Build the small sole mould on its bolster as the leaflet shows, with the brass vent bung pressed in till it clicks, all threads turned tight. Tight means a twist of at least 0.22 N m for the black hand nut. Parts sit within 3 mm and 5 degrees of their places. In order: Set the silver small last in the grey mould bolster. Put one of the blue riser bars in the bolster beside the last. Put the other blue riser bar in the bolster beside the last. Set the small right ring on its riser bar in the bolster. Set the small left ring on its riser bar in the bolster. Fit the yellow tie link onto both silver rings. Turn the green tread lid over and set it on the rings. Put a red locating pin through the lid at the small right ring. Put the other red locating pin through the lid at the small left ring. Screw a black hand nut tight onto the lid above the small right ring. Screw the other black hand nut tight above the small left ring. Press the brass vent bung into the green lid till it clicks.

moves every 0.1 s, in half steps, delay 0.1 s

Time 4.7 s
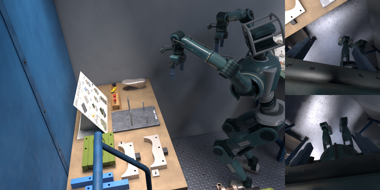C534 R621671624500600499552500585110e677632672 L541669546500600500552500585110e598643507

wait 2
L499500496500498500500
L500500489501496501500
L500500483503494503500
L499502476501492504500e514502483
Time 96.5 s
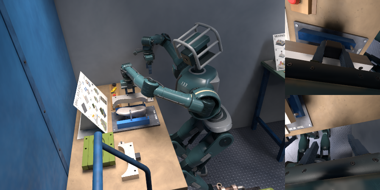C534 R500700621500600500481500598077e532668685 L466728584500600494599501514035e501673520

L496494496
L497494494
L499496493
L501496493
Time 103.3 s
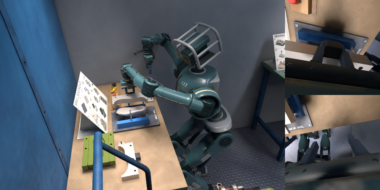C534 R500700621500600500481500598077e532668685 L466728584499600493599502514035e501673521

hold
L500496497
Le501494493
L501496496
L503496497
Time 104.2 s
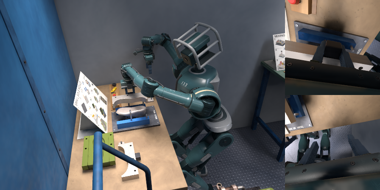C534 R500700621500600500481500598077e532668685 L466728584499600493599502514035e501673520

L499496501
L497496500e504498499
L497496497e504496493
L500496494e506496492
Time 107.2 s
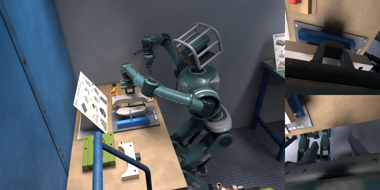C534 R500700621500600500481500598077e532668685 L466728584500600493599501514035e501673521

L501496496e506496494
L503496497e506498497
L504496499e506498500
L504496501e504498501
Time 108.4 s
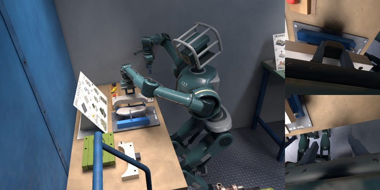C534 R500700621500600500481500598077e532668685 L466729584500600494599501514035e500673520

L501492496
L501496499
L500496500
hold
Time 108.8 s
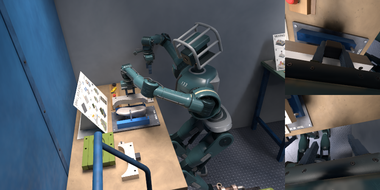C534 R500700621500600500481500598077e532668685 L466729584500600494599501514035e500673520

hold
L500512497
L500530497e499512496
L501534499e500512497
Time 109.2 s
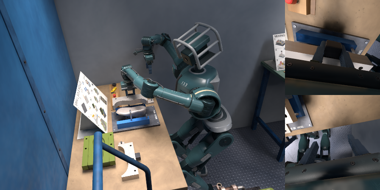C534 R500700621500600500481500598077e532668685 L466732584500600494599501514035e500674520

L500524497e501510501
L501522499e501510501
L501524499e500510500
L501524499e501510501
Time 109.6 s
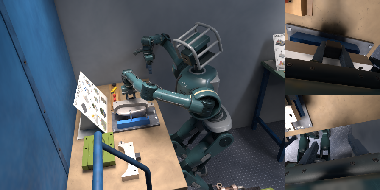C534 R500700621500600500481500598077e532668685 L466740584500600494599501514035e499677519

L501514499e503506503
L501504499e503502503
Le503500503
hold
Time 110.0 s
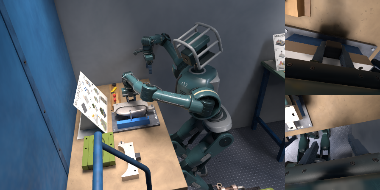C534 R500700621500600500481500598077e532668685 L466743584500600494599501514035e499680519

hold
L500492500
hold
hold
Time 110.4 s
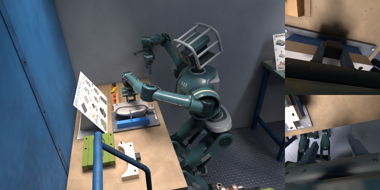C534 R500700621500600500481500598077e532668685 L466743584500600493599501514035e499680520

hold
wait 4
L500492500497500500515
L500500500500500500500
hold
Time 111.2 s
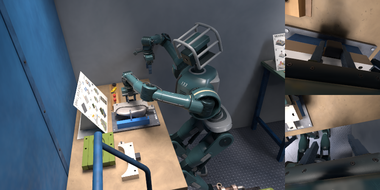C534 R500700621500600500481500598077e532668685 L465742584499600493599502515045e499680520

hold
hold
L501490499
L501474499
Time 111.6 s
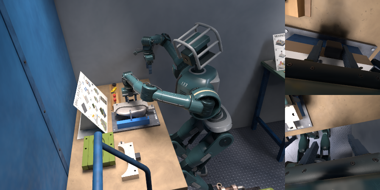C534 R500700621500600500481500598077e532668685 L466743584500600493599501514050e499680520

L500448497
L500424497
L501410484501492501500e513452484
L503410463506480503503e513446456
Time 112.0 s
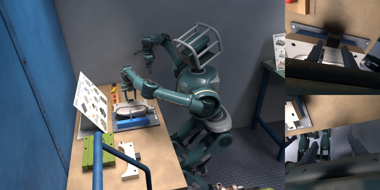C534 R500700621500600500481500598077e532668685 L466730583500600493599501515050e500676520

L509424432508468503500e511450418
L511442404511456503500e514460384
L511460387513450504500e523470367
L513474380513450504503e533480366
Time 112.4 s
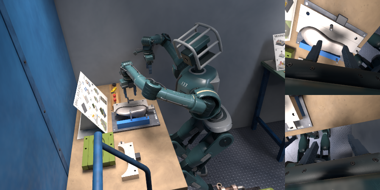C534 R500700621500600500481500598077e532669685 L468715567497600501591502541053e503665503

L513486377510452504500e541488371
L513496377508452506500e550498377
L510504377507454507500e558506386
L510512377507456507504e565514393
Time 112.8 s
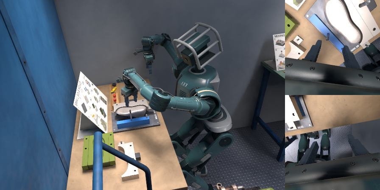C534 R500700621500600500481500598077e532668685 L470713540491599507570502571056e512662474

L510520377506456508500e569522400
L510528377506456508500e572530408
L510536380506456508500e575536417
L510542383503456508500
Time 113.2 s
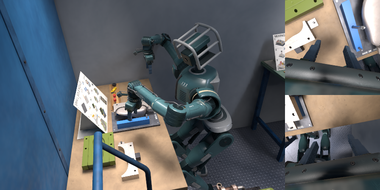C534 R500700621500600500481500598077e532669685 L472717513481598508543501590060e527667452

L509550387501456510500
L509560390501456510503
L507568400501456510500
L507568411500458511500
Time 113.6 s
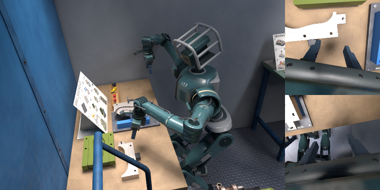C534 R500700621500600500481500598077e532669685 L474729489472596503511501599060e543678437

L506564426499464510500e544536479
L503558441499470507500e535524484
L501542462499480504500
L501518484
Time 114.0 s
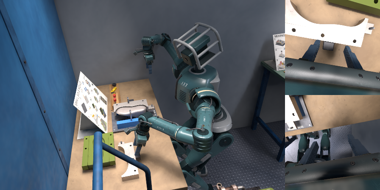C534 R500700621500600500481500598077e532668685 L475743474466594495486500599063e553686432

L500502497499498501500
hold
hold
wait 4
L499500501
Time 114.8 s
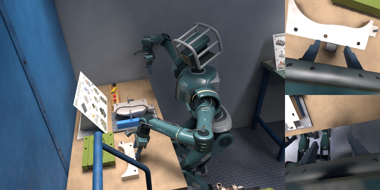C534 R500700621500600500481500598077e532668685 L475744473465594493484501599063e554687431

hold
hold
L500504500500500500495
L506518500
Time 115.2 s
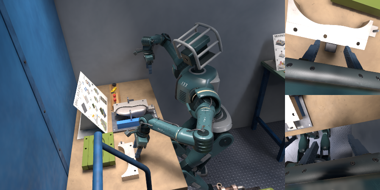C534 R500700621500600500481500598077e532668685 L475744473465594493484501599063e554687431

L508534500500500500494
L508542500
L504540501
L501536501
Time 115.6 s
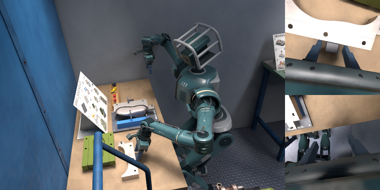C534 R500700621500600500481500598077e532668685 L476751473466594493484501599054e555689431

L497530500
L493520499
L490510499500500500497
L490504499
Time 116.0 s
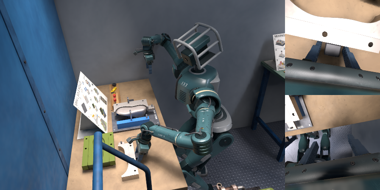C534 R500700621500600500481500598077e532668685 L476757473466594493484501599054e553690431

hold
hold
L496500499500500500460
L496500499500500500460
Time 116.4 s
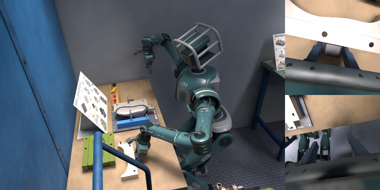C534 R500700621500600500481500598077e532668685 L475757473466594493484501599047e552690431

L496500499500500500460
L497500500500500500465
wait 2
L497484500
L497466500501502501500
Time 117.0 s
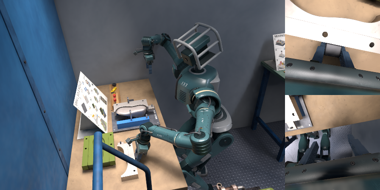C534 R500700621500600500481500598077e532668685 L475757473466594493484501599035e552690431

L501436504500512503500
L508408511499524507500
L518386527499540507500e530482496
L523380542499552507500e521480499
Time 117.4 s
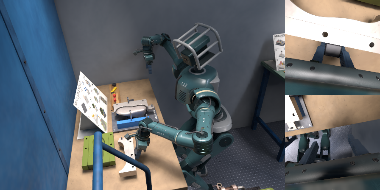C534 R500700621500600500481500598077e532668685 L476747474468595497493500600035e555689431

L520388565499560507500e501472504
L518402581500560506500e484464510
L511414596501560507500e465460518
L508426605501560507500e455454525
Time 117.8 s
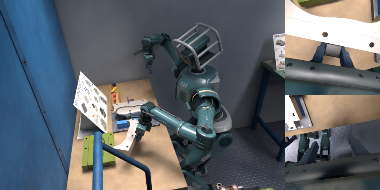C534 R500700621500600500481500598077e532668685 L481726486470595511535500594035e555683432

L503442613503560506500e445452532
L496452617503560506500e433456541
L489468616501560504500e425464549
L480480610503560506500e422476555
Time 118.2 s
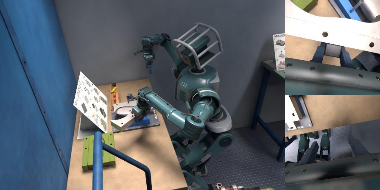C534 R500700621500600500481500598077e532668685 L482715510478595523573500568035e541673439

L470494598504560504500e425486558
L463504582506558503500e431500555
L466516557506544503500e446512542
L476520532504528504500e467520521
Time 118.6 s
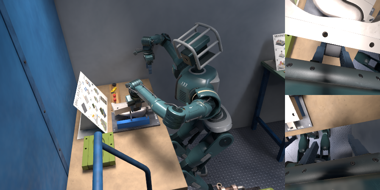C534 R500700621500600500481500598077e532668685 L476715531491595530596500528035e524669453

L487508513504514504500e489512506
L496496504506504503500e500504497
L500490500
hold
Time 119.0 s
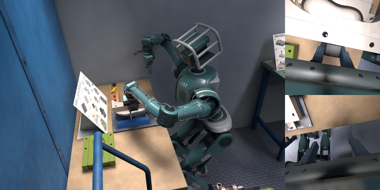C534 R500700621500600500481500598077e532668685 L473719536495595531599501514035e519672457

L501492499507500501500
hold
L501494499
L503502497
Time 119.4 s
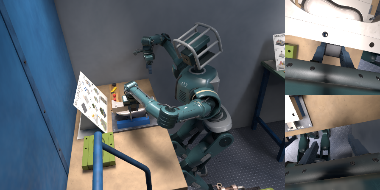C534 R500700621500600500481500598077e532668685 L473719535495594532599501515035e519672456

L501510496
L501512499
L501514501
L501520499
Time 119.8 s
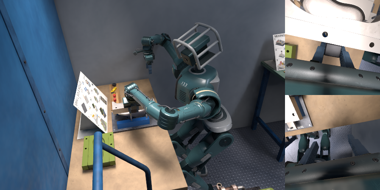C534 R500700621500600500481500598077e532668685 L473722535494594533599501515035e519674455

L500522497e499504501
L499508499
L499496499
L499492496
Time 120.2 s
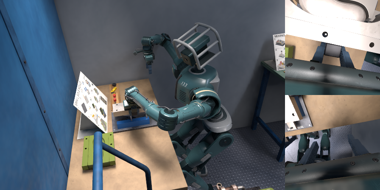C534 R500700621500600500481500598077e532668685 L473727535495594533599501514035e519675455

L500492494
L501492496
L503494497
hold
L503494500
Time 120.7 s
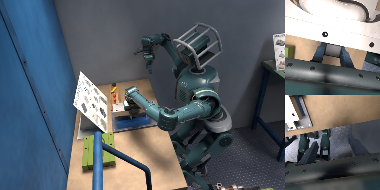C534 R500700621500600500481500598077e532668685 L473727535494594533599501514035e519675455

L500494500
L499496499
L497496497
L499496496
L500498494
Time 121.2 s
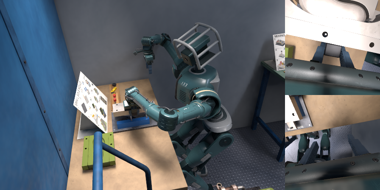C534 R500700621500600500481500598077e532668685 L473727535494594533599501514035e519675455

hold
L501502496
L501504499
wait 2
L501504496499498499500
L503504494496498499500
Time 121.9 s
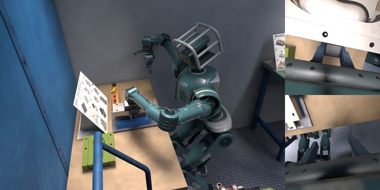C534 R500700621500600500481500598077e532668685 L473727535494594534599502514035e519675454

L501506493
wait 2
L503506492
L504506493
hold
L504506496
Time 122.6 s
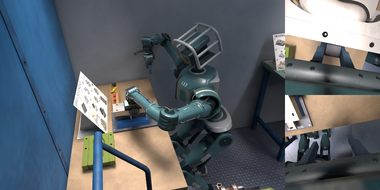C534 R500700621500600500481500598077e532668685 L473727535493594532599503515035e519675454

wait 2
L501506496
L500506494499500496500
hold
L501508493
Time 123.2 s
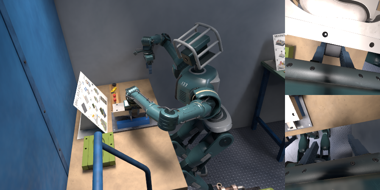C534 R500700621500600500481500598077e532668685 L473727535493594532599502514035e519675455

L503508492
hold
L504508493
L506508494
L506508497
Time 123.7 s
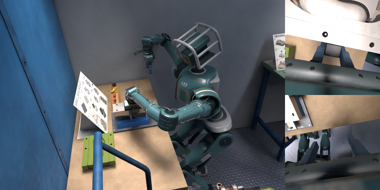C534 R500700621500600500481500598077e532668685 L473727535493594532599502514035e519675455

hold
L503508497
L501508496
L500508494
L499508493
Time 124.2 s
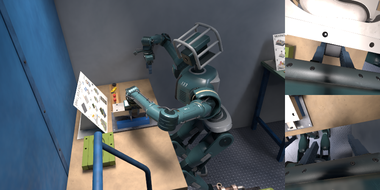C534 R500700621500600500481500598077e532668685 L473727535493594532599502515035e519675455

L500508492
L503508492
L506508492
L504512493
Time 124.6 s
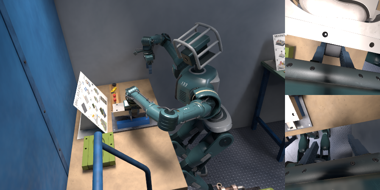C534 R500700621500600500481500598077e532668685 L473727535493594532599502514035e519675455

L503514494
L503516494
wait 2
L503510494
L503506494
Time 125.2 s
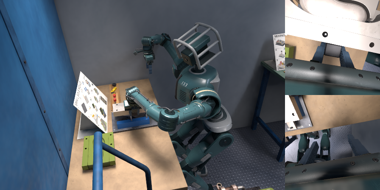C534 R500700621500600500481500598077e532668685 L473727535493594533599503514035e519676454

L501506493
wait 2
L503506492
L504506493
L506506494
hold
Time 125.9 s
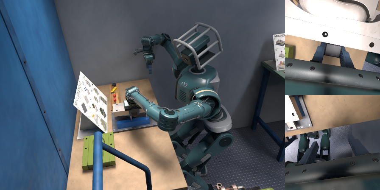C534 R500700621500600500481500598077e532668685 L473727535493594532599502514035e519676454

L504506496
L503506497
L500506497
L500506494
L499506493
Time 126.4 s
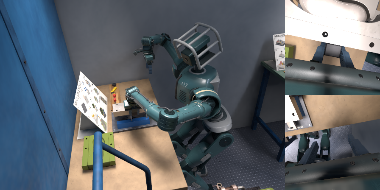C534 R500700621500600500481500598077e532668685 L473727535493594532599502515035e519676455

L500506492
L501506490
L504506490
L506506492
L506508494
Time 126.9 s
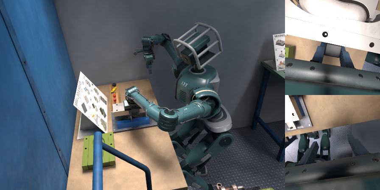C534 R500700621500600500481500598077e532668685 L473727535494594532599502514035e519676454

L506508497
L504508499
L501508499
L500508497
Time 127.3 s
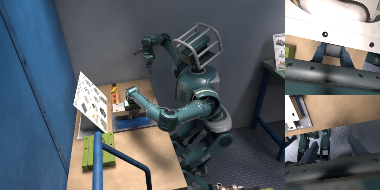C534 R500700621500600500481500598077e532668685 L473727535493594532599503515035e519676454

L497508494
L499508493
L500508489
L503508489e501496501
